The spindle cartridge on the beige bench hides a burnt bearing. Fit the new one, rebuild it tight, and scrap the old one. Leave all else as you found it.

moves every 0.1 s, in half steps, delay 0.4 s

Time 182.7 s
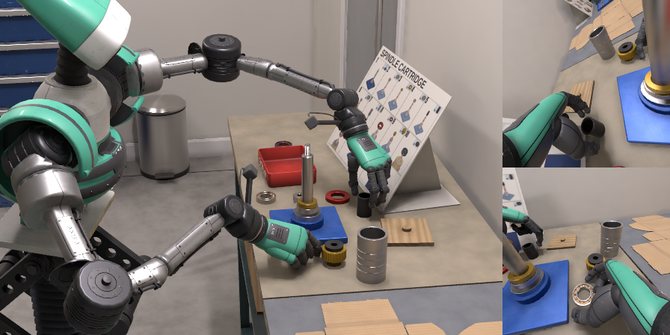C524 R523717622523576561593500464037t517511624i516583625m506544574r490540566l479539560e438685532 L562709663500600500448500586052t515488624i524420626m506422625r490460566l479461559e483647732

Rt499499500i500495500 Lt500490500i500511500m500511500
Rt500506499i501492499m500500499r500501499l500500499 Lt500496500i500501500m500506500
R498504499499502502500t500514497i502485497m500500497r500500497l500500497 Lt501494498i499504498m500502498r500500499
Rt500520495i502481495 Lt501485495i499507497m500505496r500500497l500500498
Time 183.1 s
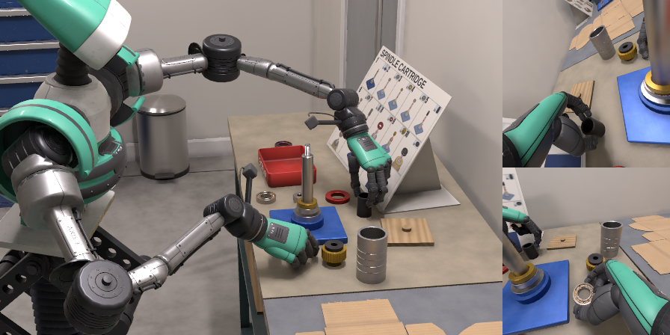C524 R523716622523576561593500464027t516518625i515576626m506544574r490540566l479539560e438685532 L562709663500600500448500586032t515478624i524431626m506431626r490460566l479461559e483647732

Rt500519496m500500497r500500497l501500497 Lt502479494i498511497m499508496l501500497
R500502500t500521496i501479495m500500497r500500497l501501498 Lr500500497
Rm500500497r500500497l501501498 Li498511497m500510497r500500497l501499498
Ri502479495m500500497r500500497l500500498 Lr500500497l501500498
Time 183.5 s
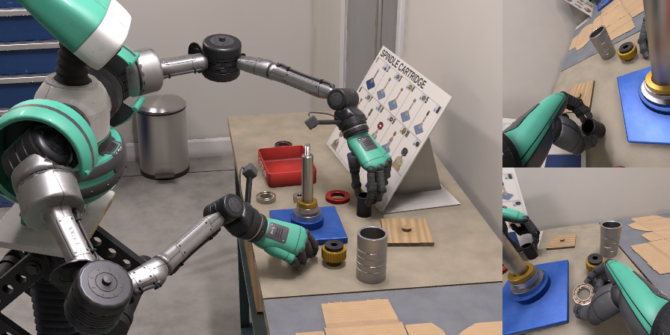C524 R523716622524576560593500463025t516519624i516574626m506544572r490540564l479539558e438685533 L562709663500600500448500586028t515477625i524434626m506435626r490460566l478461559e483646732

Rt501522495i503478495m500500497r500500497l500500498 Li499512497r500500497l500500498
R498488499t503533489i505467489m500500497l500500498
R498466499t503539486i506462486m500500497r499501498l500501498 Li498511497r500499497l500500498
R500438500500498500500t503535488i505466488m500500497l500501498
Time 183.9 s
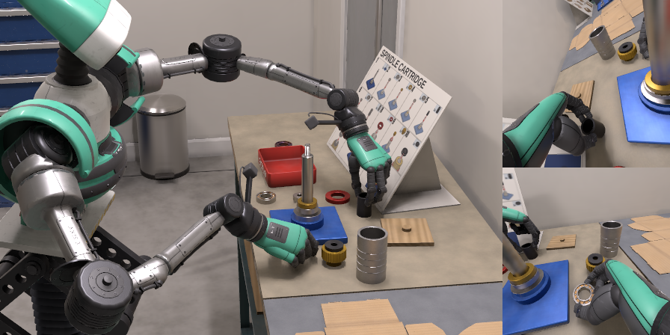C524 R523716622524576560593500463025t516519624i515574625m507544569r491540561l479540555e438686533 L562709663500600500448500586026t515475624i524434626m506435625r490460562l479460556e483647732

R502418501500494500500t502527493i504473493r500501498 Lm499509496l500499498
R502406501500492500500t502528492i503472491m500501498r500501499
R500402500500490500500t505531491i498468489l500501499 Lr499499499
R500402503500490500500t506535488i503464487r500502499
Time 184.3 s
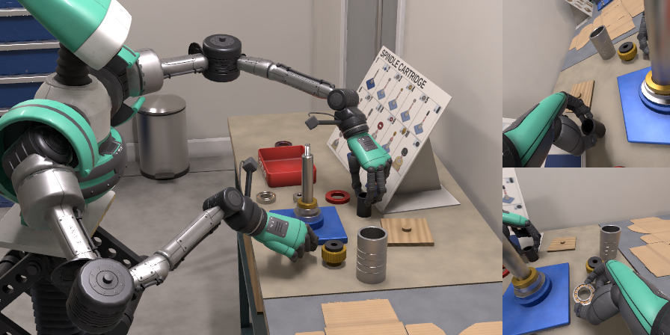C524 R523712622523576560593500463024t516520624i514574625m507544565r490540558l479540552e438684532 L562709663500600500448500585026t515476624i524435626m507435625r491460559l479460553e483647732

R501402508500490500500t505539485i504461484 Ll500499499
R503406521500490500500 Lr500499499
R507410535500490500500
R510420550500490500500
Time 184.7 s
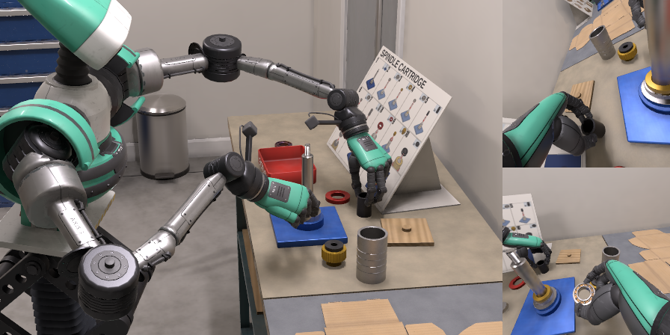C524 R523694622520576561595500468024t515520624i517574626m507545563r490541557l478541551e443677531 L562709663500600500448500586026t515476624i524434626m506436625r490459557l478459552e483647732

R511430564500490500500
R514440571500492500500
R515450572500492500500
R513468563501492498500
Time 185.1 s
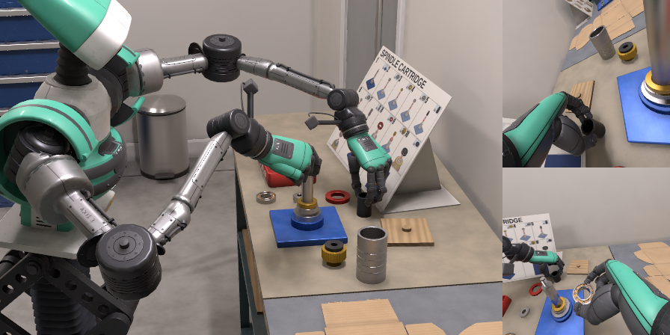C524 R524672627515577562597500476024t517521624i516574625m507545562r490543556l478542551e451670534 L562709663500600500448500586026t515476624i524434626m506436625r490458556l478458551e483647732

R509488549501492498500
R504510529
R501526511500498500500
R500522503
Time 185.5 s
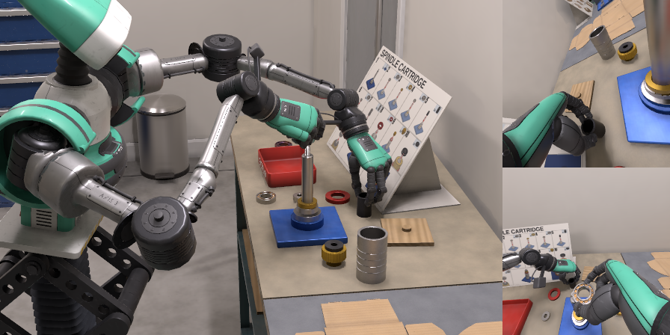C524 R527660643511577563599500483024t517521624i516574625m507545562r490543556l478542551e465664546 L562709663500600500448500586026t515476624i524434626m506436625r490458556l478458551e483646732

R500508500501498498500
hold
hold
hold
